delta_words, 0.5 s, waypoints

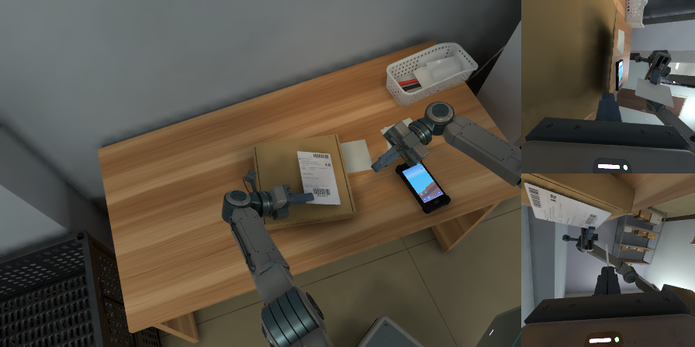R 209 985 507, -80 9 -59, 59 26 -77, 0. L 32 1064 461, 87 41 27, 41 -91 5, 0. Camera 1904, -8 89 45, 100 9 0

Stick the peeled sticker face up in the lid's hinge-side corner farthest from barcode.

R right 0 open 1 L right 2 down 4 away 1 tipleft 1
